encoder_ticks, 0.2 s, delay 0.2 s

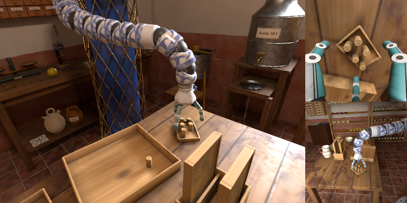R joints -27 24 -16 4 -10 -29 36, 602 423 72, 0 0 -100, 93 38 0, 139, tips 0 -78 147, 67 39 147, -67 39 146. Torso joints 675. Camera 1281 285 539, -88 -1 -48, 2 100 -5
1740,2317,1863,2089,1933,1714,2459,139,0,-78,147,67,39,147,-67,39,146,675

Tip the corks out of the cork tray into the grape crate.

1673,2307,1904,2109,1944,1701,2637,140,0,-78,147,67,38,146,-68,39,146,675
